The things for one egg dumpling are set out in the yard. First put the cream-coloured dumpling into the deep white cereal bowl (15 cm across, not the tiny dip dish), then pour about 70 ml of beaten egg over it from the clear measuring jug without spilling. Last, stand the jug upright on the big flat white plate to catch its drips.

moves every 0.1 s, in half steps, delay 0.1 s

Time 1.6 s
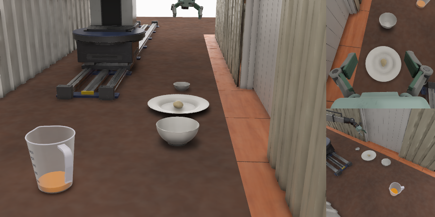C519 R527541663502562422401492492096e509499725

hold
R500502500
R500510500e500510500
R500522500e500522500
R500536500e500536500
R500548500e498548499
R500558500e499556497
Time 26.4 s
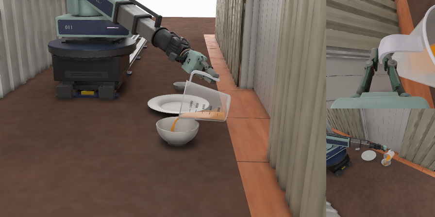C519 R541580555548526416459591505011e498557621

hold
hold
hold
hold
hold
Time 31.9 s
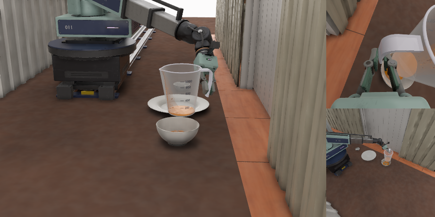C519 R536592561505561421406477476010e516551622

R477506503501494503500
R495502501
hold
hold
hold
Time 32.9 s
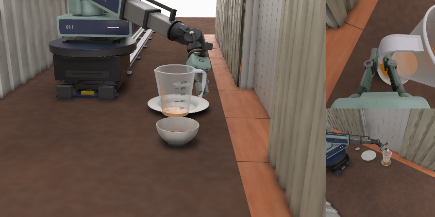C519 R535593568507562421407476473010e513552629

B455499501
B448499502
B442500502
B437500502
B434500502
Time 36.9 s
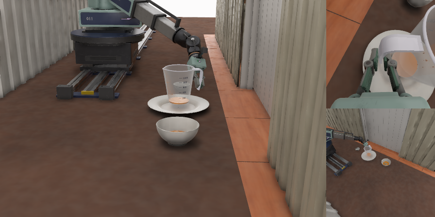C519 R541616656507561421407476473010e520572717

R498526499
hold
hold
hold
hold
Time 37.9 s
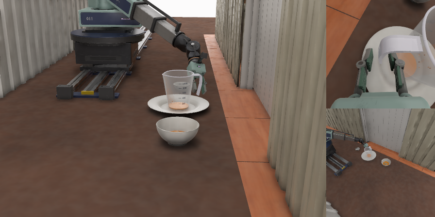C519 R541619656507561421407476473034e520575717

hold
R500494507
R500484523
R501470538
R499462548
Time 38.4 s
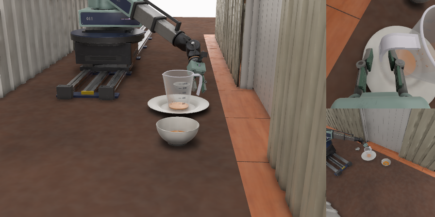C519 R541617659507561421407476473034e520572720

R499454548500502500503
R502450548
R505444542500500500508
R507438539
R512432535500500500505
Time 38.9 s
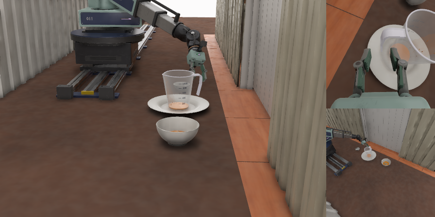C519 R541605669507561421407475473042e520562730

R512428535
R511430532500500500503
R509436528
R508450521
R505472512
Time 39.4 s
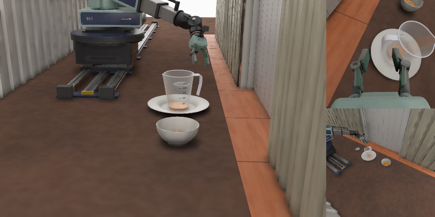C519 R544590676506561421407475473050e521549736

hold
hold
hold
hold
hold
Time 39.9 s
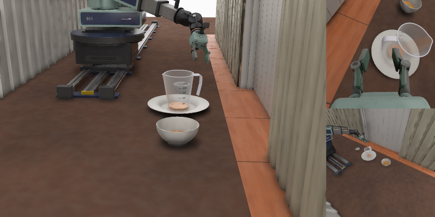C519 R544589677506561421407476474050e521548737

hold
hold
hold
hold
hold
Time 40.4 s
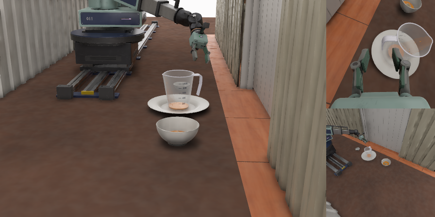C519 R544589677506561421407476474050e521548737

hold
hold
hold
hold
hold
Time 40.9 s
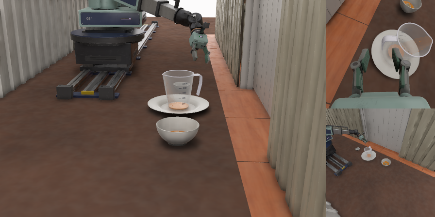C519 R544589677506561421407476474050e521548737

hold
hold
hold
hold
hold
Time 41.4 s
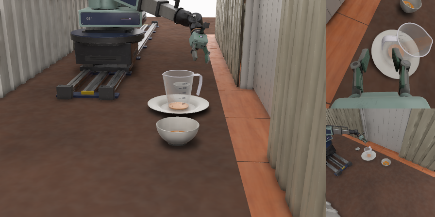C519 R544589677506561421407476474050e521548737

hold
hold
hold
hold
hold
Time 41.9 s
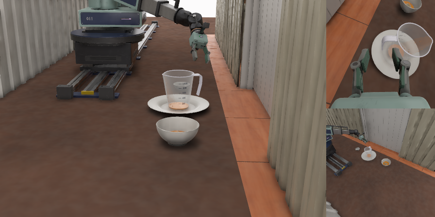C519 R544589677506561421407476474050e521548737

hold
hold
hold
hold
hold
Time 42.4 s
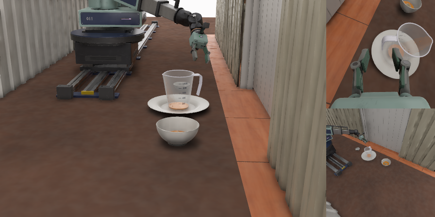C519 R544589677506561421407476474050e521548737

done
